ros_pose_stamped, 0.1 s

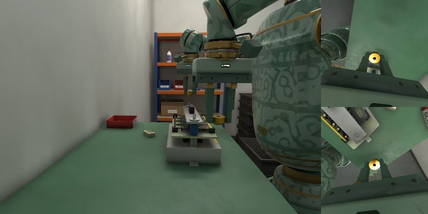R 374 -196 168, 0 0 -100, 85 -52 0, 28. L 375 234 155, 0 0 -100, 100 5 0, 28. Base. Camera 498 654 249, 0 -99 -17, -100 0 0
right_pose: {position: {x: 0.3743, y: -0.1958, z: 0.1681}, orientation: {x: -0.873, y: -0.489, z: 0.002, w: 0.000}}
right_gripper: {position: 0.0285}
left_pose: {position: {x: 0.3750, y: 0.2338, z: 0.1549}, orientation: {x: 0.689, y: 0.725, z: 0.002, w: 0.000}}
left_gripper: {position: 0.0285}
base: {forward: 0.0000, left: 0.0000, turn_left: 0.000}

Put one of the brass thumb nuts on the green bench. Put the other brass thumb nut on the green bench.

right_pose: {position: {x: 0.3730, y: -0.2045, z: 0.1326}, orientation: {x: -0.927, y: -0.375, z: 0.005, w: -0.003}}
right_gripper: {position: 0.0000}
left_pose: {position: {x: 0.3735, y: 0.2393, z: 0.1125}, orientation: {x: 0.729, y: 0.685, z: 0.002, w: 0.000}}
left_gripper: {position: 0.0000}
base: {forward: -0.0001, left: -0.0002, turn_left: 0.000}
